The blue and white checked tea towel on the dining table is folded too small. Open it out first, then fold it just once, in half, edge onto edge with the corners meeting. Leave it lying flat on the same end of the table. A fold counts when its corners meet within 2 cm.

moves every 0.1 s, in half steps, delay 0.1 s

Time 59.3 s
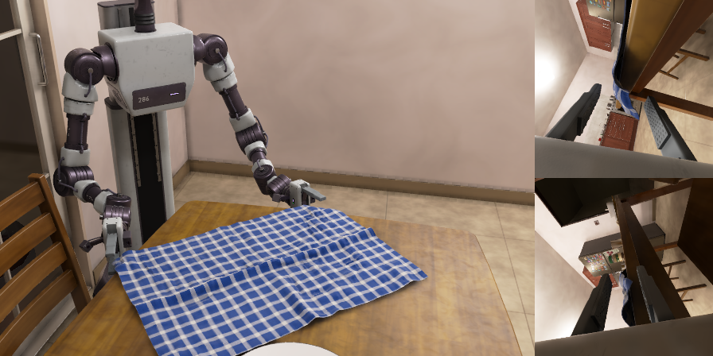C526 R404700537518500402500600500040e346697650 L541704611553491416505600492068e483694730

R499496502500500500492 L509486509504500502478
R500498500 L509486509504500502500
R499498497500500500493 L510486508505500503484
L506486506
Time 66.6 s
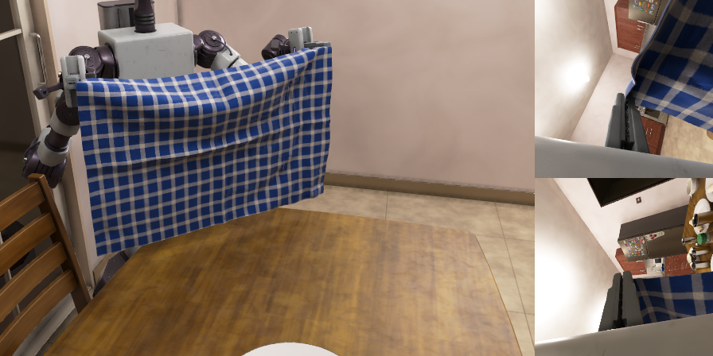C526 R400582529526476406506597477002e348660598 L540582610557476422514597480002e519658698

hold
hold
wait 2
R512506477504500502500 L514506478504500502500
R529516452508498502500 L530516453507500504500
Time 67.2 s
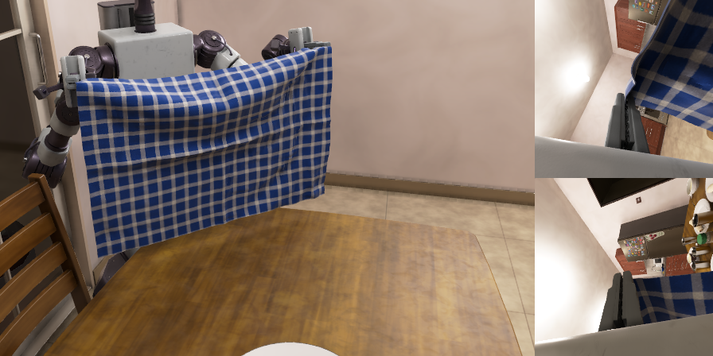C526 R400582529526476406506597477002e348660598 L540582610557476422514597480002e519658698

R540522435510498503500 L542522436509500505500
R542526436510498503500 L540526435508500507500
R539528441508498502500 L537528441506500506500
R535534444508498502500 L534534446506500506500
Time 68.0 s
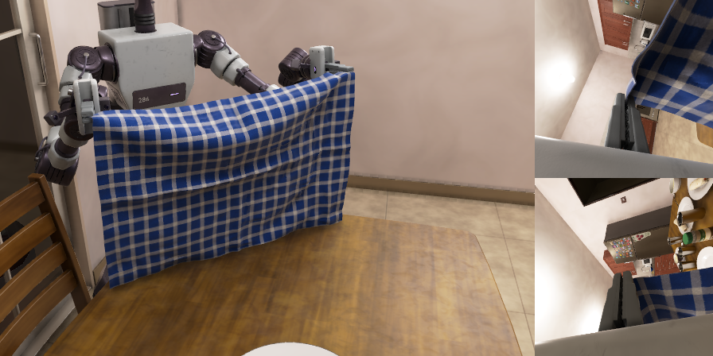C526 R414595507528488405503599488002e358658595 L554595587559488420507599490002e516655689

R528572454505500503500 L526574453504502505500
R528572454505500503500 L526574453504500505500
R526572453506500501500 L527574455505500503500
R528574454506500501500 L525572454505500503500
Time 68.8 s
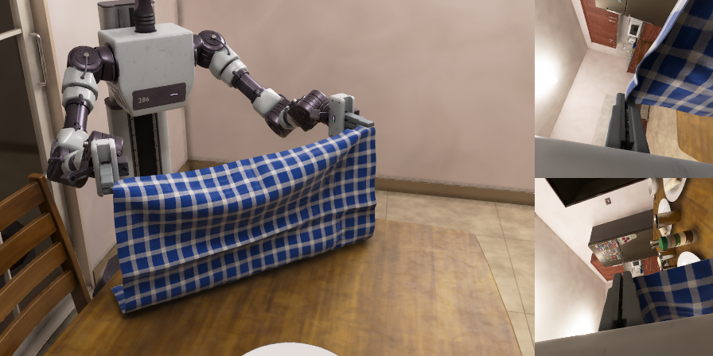C526 R425624486529496404501600496002e366660597 L565624568558496419502600497002e511657683

R526572453505500503500 L526572453507502504500
R528574454507500504500 L528574454
R529572452508500502500 L528572454506500506500
R528568456506500501500 L524568456
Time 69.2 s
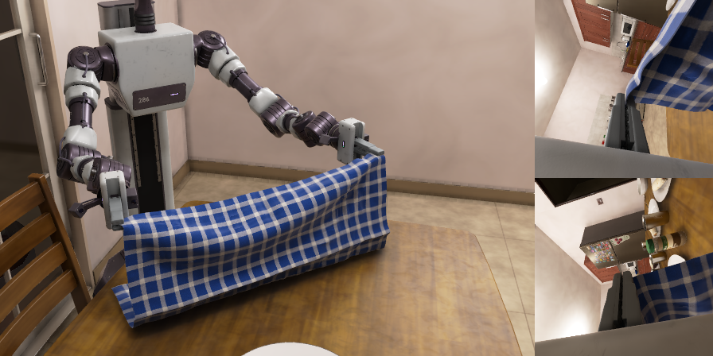C526 R431639476530500404499600500002e373657596 L571639558558500418500600500002e507653675

R517544473 L515544472505500503500
R504516493502500501500
hold
hold
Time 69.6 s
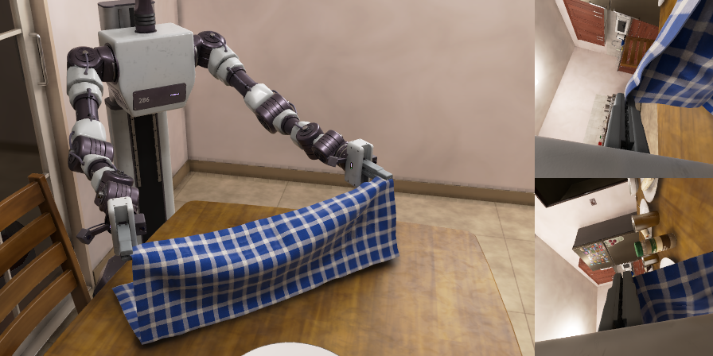C526 R435649470530503405499600503002e381650594 L575649551558503418498600503002e503646667

hold
hold
hold
hold
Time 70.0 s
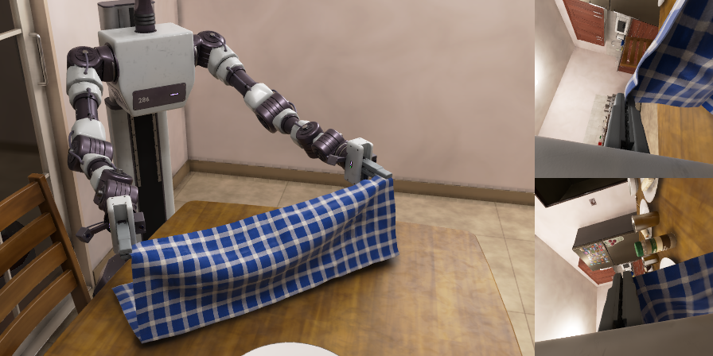C526 R435649470530504405499600503002e381650594 L574649551558504418498600503002e503646667

hold
hold
hold
hold
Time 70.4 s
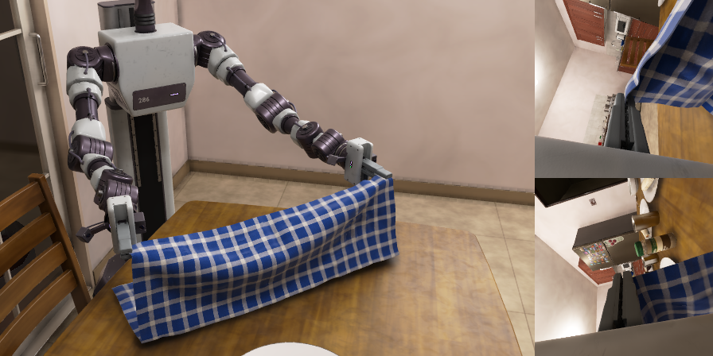C526 R435649470530503405499600503002e381650594 L574648551558504418498600503002e503646667

hold
hold
hold
R483522532510502503500 L486522526508502507500
R466546559520504504500 L472548546515502510500
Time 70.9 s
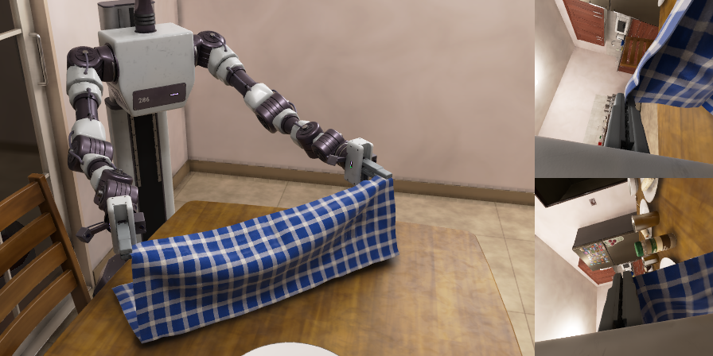C526 R435649470530503405499600503002e381650594 L574649551558504418498600503002e503646667

R453564577524508506500 L465564563520502513500
R453560577524508506500e457568538 L463562559520504513500
R456566572524508506500 L468566555520504513500
R457568566524508506500 L469570552520504513500
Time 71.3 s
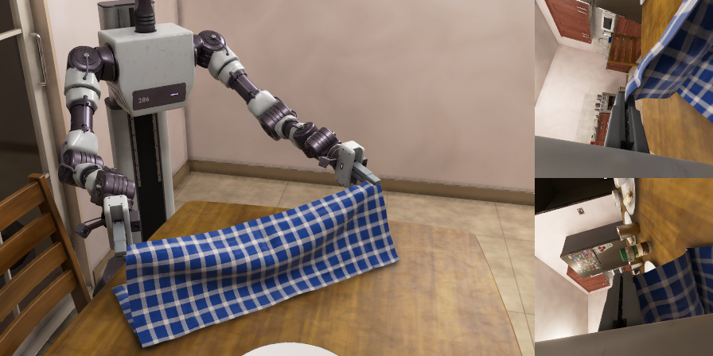C526 R427659482525518405496598517002e371664600 L569659561556517419490598514002e507658679

R463570559522508505500 L472568546520504513500
R466570554520508504500 L473568545518504512500
R470572550518506505500 L475570541517506511500
R473572545518506505500 L477572538515506510500e492526523
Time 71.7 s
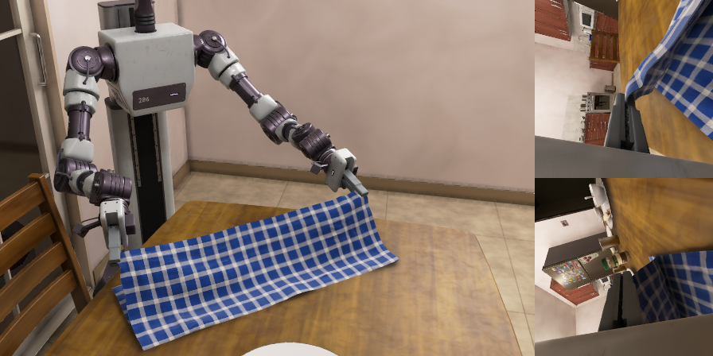C526 R420673494520533408493594532002e364673607 L563673570551532421483595527002e508665688

R476570539516504504500 L479570534515504510500
R478566536517504502500 L481568531513504509500
R480562532515504501500 L483560527512504507500
R485556528514504503500 L487556525512504507500
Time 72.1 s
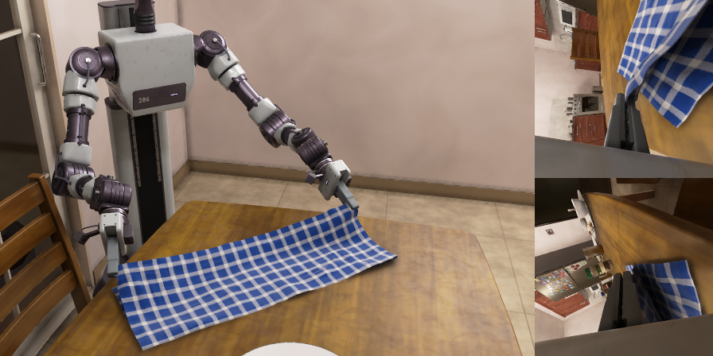C526 R415687502516543411492590542002e360679612 L559687576546543423477590537002e506671693

R488550521512502502500 L489548519511502506500
R491542516511500501500 L492544514511500506500
R495526509506500501500 L493526508
L496508503
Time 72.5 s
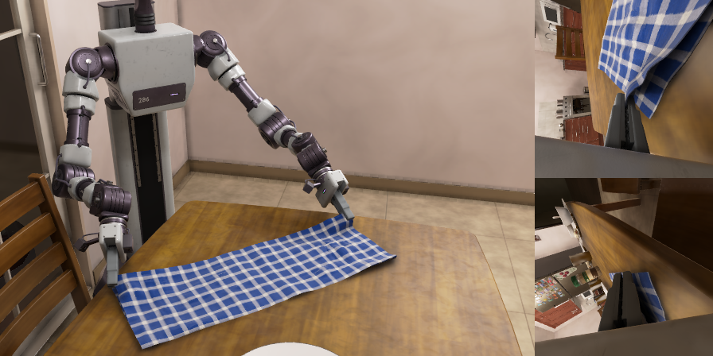C526 R413697506514551415492586550002e359681615 L557697580543551425475586544002e506672695

hold
hold
R499498502
hold
hold
hold
L497498501
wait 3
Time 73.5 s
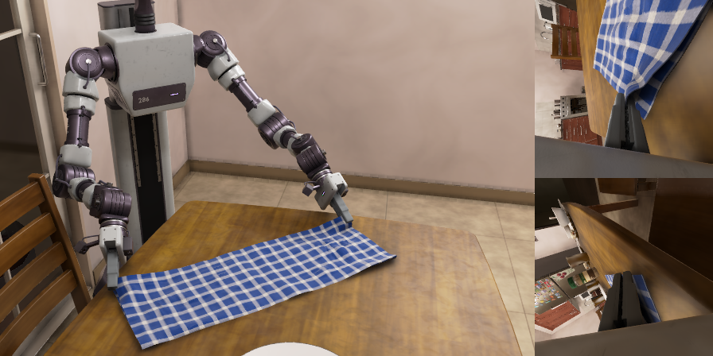C526 R413699506514552416491586551002e359681616 L557699580543552426474586545002e505672695

R499494502500500500510 L499494502500500500510
R499490502500500500512 L499490502500500500512
R499488502 L502488501
R499488502500500500514 L502488501500500500514
R499488502 L500488500
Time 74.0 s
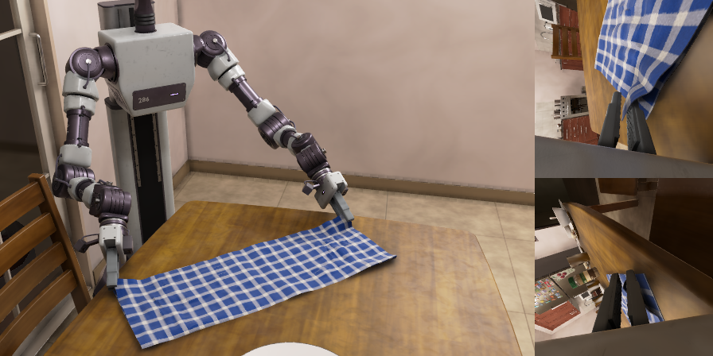C526 R413698506514552416491586551010e359681615 L557698580543552426474586545011e506672695

R498488504 L498488504
R498490517 L491490516
R494494531 L484494530
R493494542 L477496538
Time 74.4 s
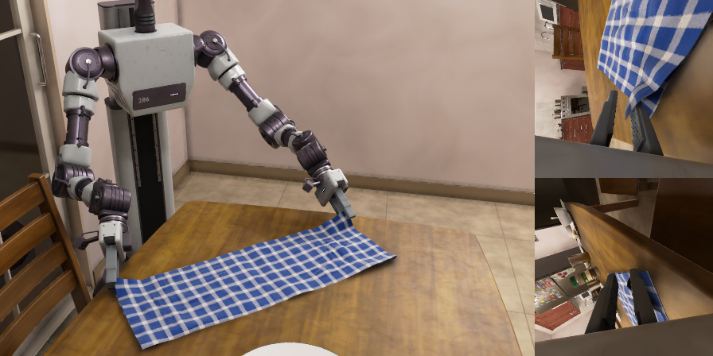C526 R412696507514552416491585551020e358681615 L556696581543552426474586545021e506672695

R490492543e484514521 L476492539
R492486544 L477484538
R493478542500500500515 L478478540500500500514
R492462544 L477464542
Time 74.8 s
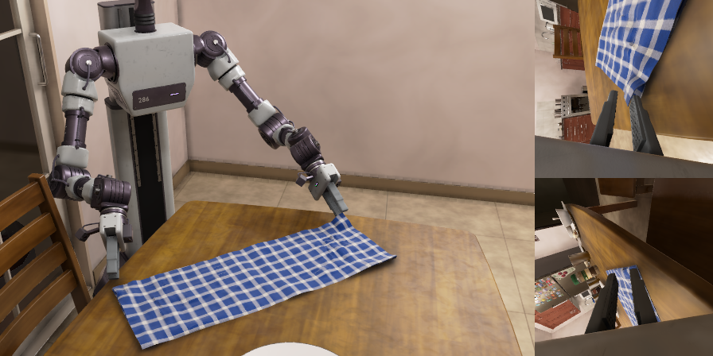C526 R411694515514552416491586551020e354684619 L552694588543552426474586545021e506676703

R493448546500500500528 L475450546499500502526
R492436548 L472436546
R492428548500500500528 L471426548500500500524e495504504
R491424545 L471422548
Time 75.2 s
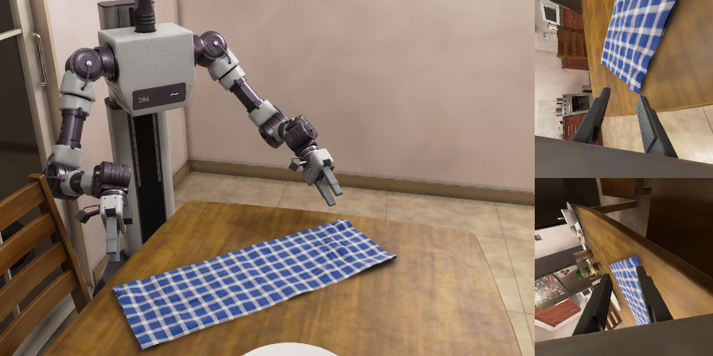C526 R410686524514552416491586551044e348683619 L547686596543552426473586544047e506678709

R492428544 L473426545
R495450529 L484450530
R498478512
L499498502
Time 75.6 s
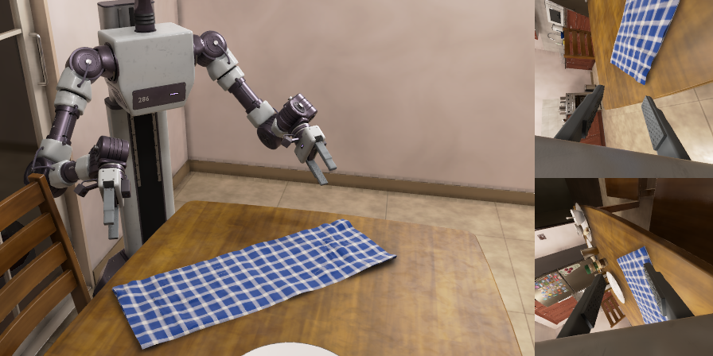C526 R408673532514552415491586551063e341676612 L542672605543551426474586544062e505678706

hold
hold
hold
hold
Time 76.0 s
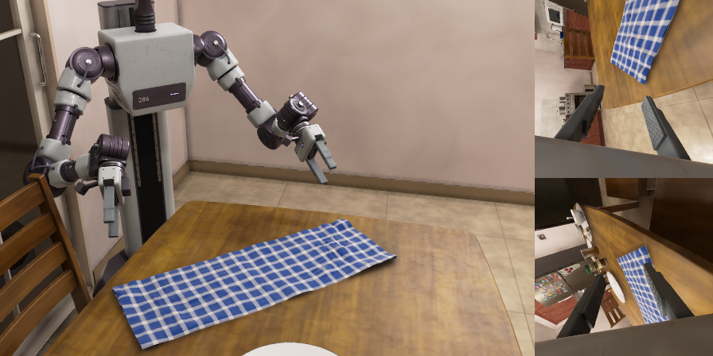C526 R408672532514552416491586551063e342676612 L542673605543552426474586545062e505678706

hold
hold
hold
hold
